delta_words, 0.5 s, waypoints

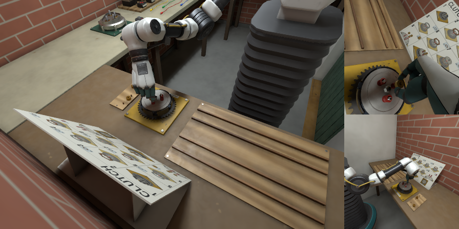R -106 471 494, 0 100 1, 20 1 -98, 7, tips 14 31 124, 17 61 125, 7 44 66, -9 40 59, -21 39 53. Base. Camera 558, -4 76 65, 100 6 0

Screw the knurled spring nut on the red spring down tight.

R up 1 near 1 cw 60 close 7t505526490i504475489m500501497r499502498l500502498 B500500500
